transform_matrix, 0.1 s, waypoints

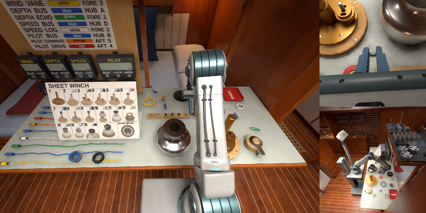R 482 -40 82, -70 0 -72, -1 100 0, 13. Base. Head -1 47. Camera 3 149 647, 68 -1 -73, -1 -100 0
matrix: -0.715 -0.007 -0.699 0.482 -0.006 1.000 -0.003 -0.040 0.699 0.002 -0.715 0.082; gripper: 0.013
base: 0.000 0.000 0.000
head: -0.014 0.823

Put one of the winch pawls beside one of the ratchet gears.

matrix: -0.715 -0.016 -0.699 0.399 -0.013 1.000 -0.010 -0.090 0.699 0.002 -0.715 0.102; gripper: 0.009
base: 0.000 0.000 -0.001
